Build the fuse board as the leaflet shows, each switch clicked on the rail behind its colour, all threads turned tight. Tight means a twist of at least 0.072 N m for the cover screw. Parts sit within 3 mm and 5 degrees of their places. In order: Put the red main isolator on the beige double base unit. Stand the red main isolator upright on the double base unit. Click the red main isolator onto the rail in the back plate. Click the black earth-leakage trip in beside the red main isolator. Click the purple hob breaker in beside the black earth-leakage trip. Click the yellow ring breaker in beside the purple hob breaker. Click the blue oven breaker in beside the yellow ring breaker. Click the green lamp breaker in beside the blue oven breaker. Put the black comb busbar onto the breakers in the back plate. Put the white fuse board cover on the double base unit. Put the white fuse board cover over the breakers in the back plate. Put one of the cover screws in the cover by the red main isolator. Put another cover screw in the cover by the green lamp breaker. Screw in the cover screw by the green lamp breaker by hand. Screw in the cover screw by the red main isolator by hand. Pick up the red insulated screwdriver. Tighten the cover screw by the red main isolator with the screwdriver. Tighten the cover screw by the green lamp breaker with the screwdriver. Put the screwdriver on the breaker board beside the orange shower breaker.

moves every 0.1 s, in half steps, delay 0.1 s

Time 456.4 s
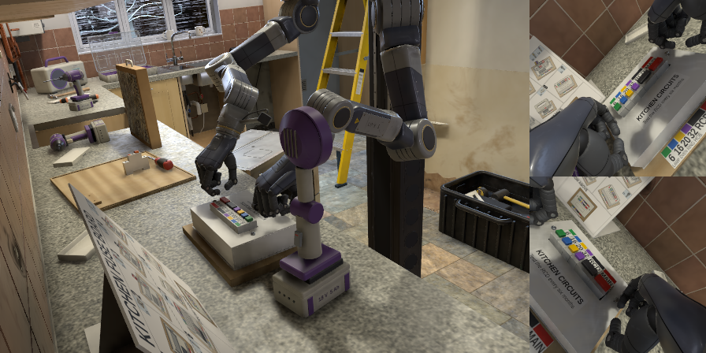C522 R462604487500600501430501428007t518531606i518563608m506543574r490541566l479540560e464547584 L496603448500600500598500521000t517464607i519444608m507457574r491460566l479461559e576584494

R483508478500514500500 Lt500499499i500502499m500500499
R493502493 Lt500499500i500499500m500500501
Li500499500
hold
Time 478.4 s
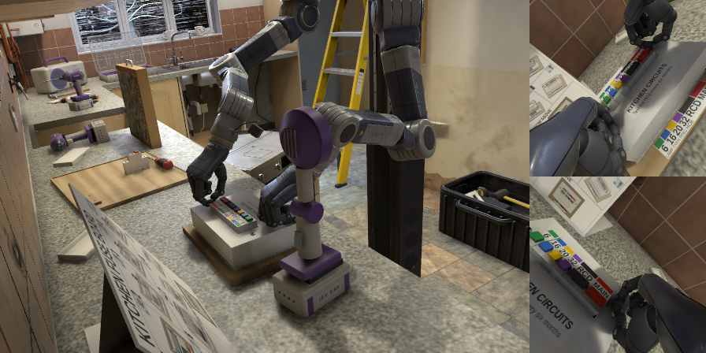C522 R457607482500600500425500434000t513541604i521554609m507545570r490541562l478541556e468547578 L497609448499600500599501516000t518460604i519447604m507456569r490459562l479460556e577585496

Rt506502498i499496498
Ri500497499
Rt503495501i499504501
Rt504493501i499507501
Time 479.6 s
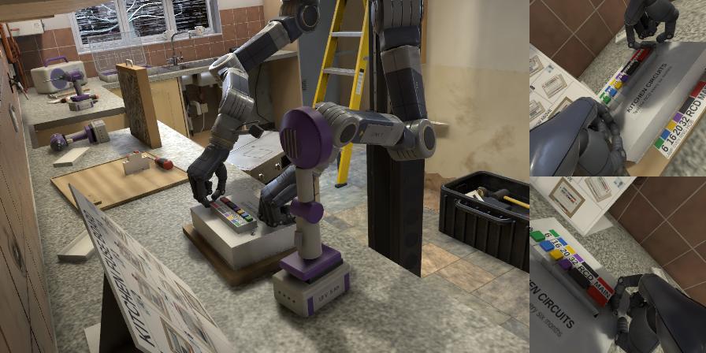C522 R457608482500600500425500434000t509537605i527556609m507545570r490541562l478541556e468547578 L497609448499600500599501516000t518460604i519447604m507456569r490459562l479460556e577585496

Rt505505499
Ri496495498
Rt504502499
Rt505501499i497496497
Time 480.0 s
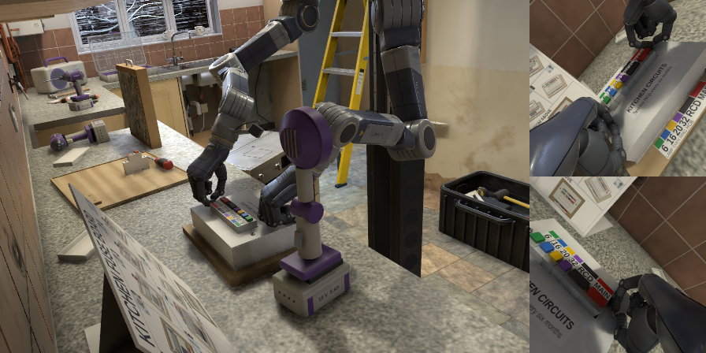C522 R457607482500600500425500434000t512541604i524553609m507545570r490541562l478541556e468547578 L497609448499600500599501516000t518460604i519447604m507456569r490459562l479460556e577585496

Ri497496497
Rt506501499
Ri498496497
Rt506502499
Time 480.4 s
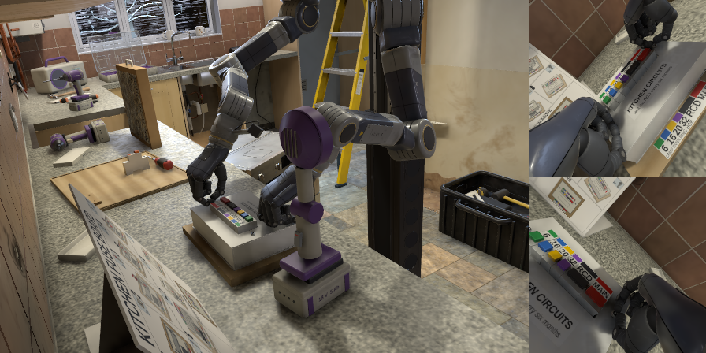C522 R457607482500600500425500434000t513541604i521553608m507545570r490541562l478541556e468547578 L497609448499600500599501516000t518460604i519447604m507456569r490459562l479460556e577585496

hold
Rt504501499i500497499
Rt504497500i499501500
Rt504494501i499506501
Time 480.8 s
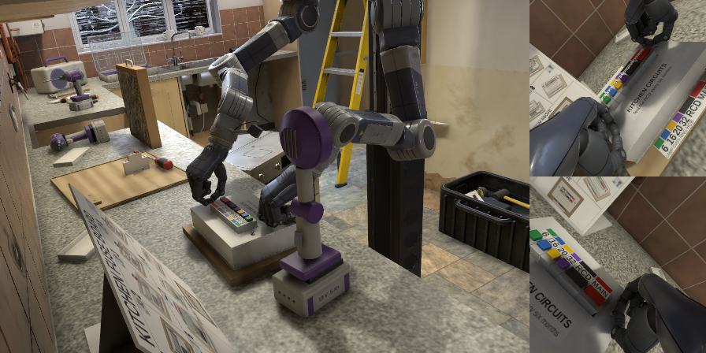C522 R457607483500600500425500434000t515541604i520553607m507545570r490541562l478541556e468547578 L497609448499600500599500516000t518460604i519447604m507456569r490459562l479460556e577585496

Rt504494501i499507501
Rt503495501
hold
Rt499499500
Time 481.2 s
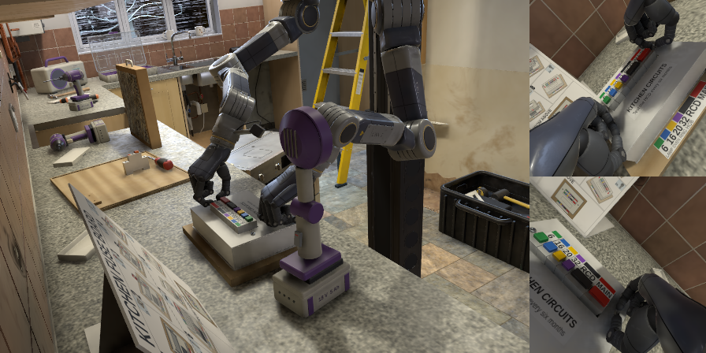C522 R458608482500600500425500434003t519534605i519559608m507545570r490541562l478541556e468547578 L497609448499600500599501516000t518459604i519447604m507456569r490459562l479460556e577585496

hold
Rt500500501m500500501r500500501
Rt500499501i500501499m500499503r500499503l501498503
Rt499499501i499502499m500499504l500499502
Rt499497501i499503500r500499503
Rl500500501
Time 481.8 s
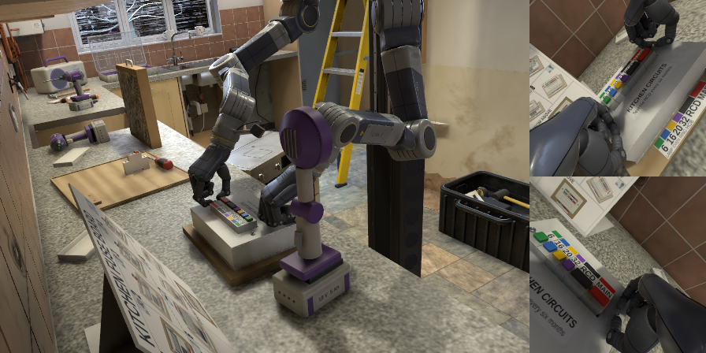C522 R458608482500600500425500434004t518533606i518561608m507544573r490540564l478540558e468547578 L497609448499600500599501516000t518459604i519447604m507456569r490459562l479460556e577585496

R501502502l501499502
Ri500501500
hold
R500502500
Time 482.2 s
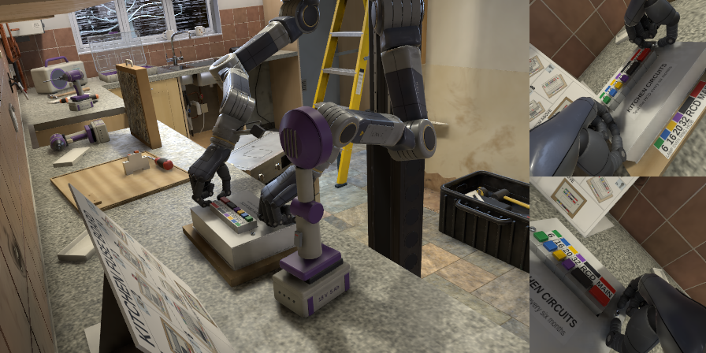C522 R458608482500600500425500434008t517531606i518563608m507544574r490540566l479539560e468547578 L497609448499600500599501516000t518460604i519447604m507456569r490459562l479460556e577585496

hold
Lm500500501
R501502502
hold
R500504500
hold
R501500502
hold
Ri499501501
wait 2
R500500500
Rt500505500i500496500
Ri500495500
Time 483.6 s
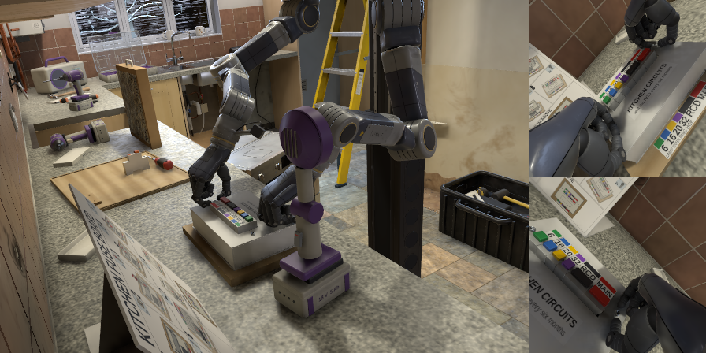C522 R458608482500600500425500434007t517531606i518563608m507544574r490540566l479539560e468547578 L497609448499600500599501516000t518460604i519447604m507456570r490459562l479460556e577585496

Ri501495500
Rt500502500i500495500
Ri500495500
Rt500496500i500498500
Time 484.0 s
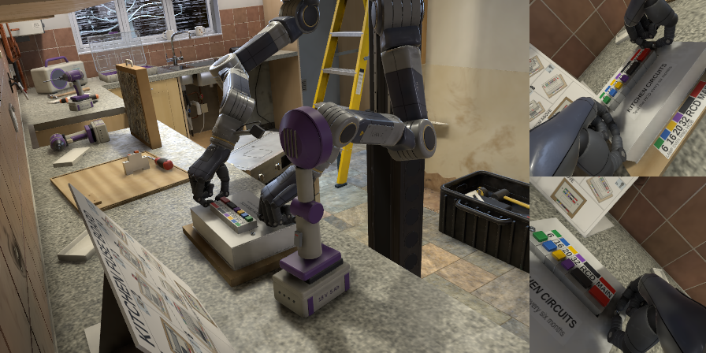C522 R458608482500600500425500434000t517535607i518558608m507544574r490540566l479539560e468547578 L497609448499600500599501516000t518460604i519447604m507456570r490459562l479460556e577585496

Rt500499499i500498499l500500499
Rt501503497i501496497m500500497r500500497l500500498
R501502502t501506497i501494497l501500497
R503502501i501495497m500500497r500500497
